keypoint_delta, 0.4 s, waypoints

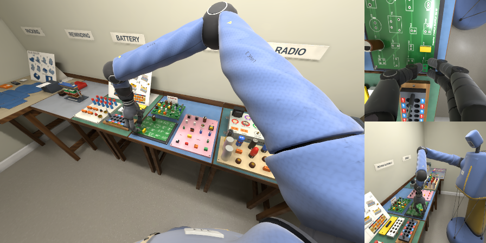R -285 553 540, 0 100 0, -34 0 -94, 9, tips 0 -17 177, 15 15 178, -15 14 178. Base. Head -7 43. Camera 1423, 0 69 73, 100 0 0

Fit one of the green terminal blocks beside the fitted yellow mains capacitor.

R499510501498500490504500506t500503499i500497500m500498499 B500500500 E501500
